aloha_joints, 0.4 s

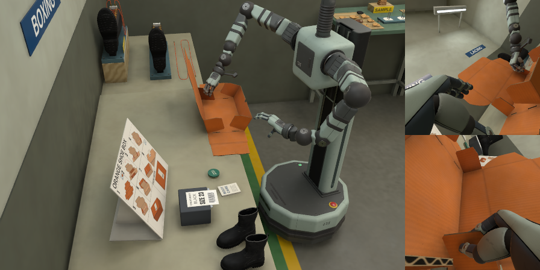R joints 123 60 18 113 -3 10 -102, 504 -272 834, 30 -6 -95, 68 71 17, 0, tips 13 30 104, 18 42 105, 3 43 104, -11 44 103. L joints 121 62 -5 115 -59 -25 -101, 420 207 919, 38 -66 -65, -32 56 -76, 81, tips 13 11 103, 17 -88 105, 3 -90 106, -11 -90 103. Torso joints 698. Base. Camera 1101 1465 1890, -25 -77 -58, -95 31 -1
[2.119, 1.076, -0.088, 2.004, -1.038, -0.430, -1.768, 1.00, 0.013, 0.011, 0.103, 0.017, -0.088, 0.105, 0.003, -0.090, 0.106, -0.011, -0.090, 0.103, 2.146, 1.039, 0.319, 1.973, -0.057, 0.170, -1.772, 0.00, 0.013, 0.030, 0.104, 0.018, 0.042, 0.105, 0.003, 0.043, 0.104, -0.011, 0.044, 0.103, 0.698, 0.000, 0.000, 0.000]

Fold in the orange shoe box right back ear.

[2.117, 1.074, -0.086, 2.003, -1.037, -0.428, -1.768, 0.99, 0.013, 0.010, 0.104, 0.017, -0.089, 0.104, 0.003, -0.089, 0.106, -0.011, -0.090, 0.102, 2.178, 1.103, 0.274, 1.957, -0.064, 0.132, -1.804, 0.00, 0.021, 0.047, 0.098, 0.017, 0.030, 0.101, 0.003, 0.041, 0.103, -0.010, 0.041, 0.101, 0.698, -0.003, 0.009, 0.031]
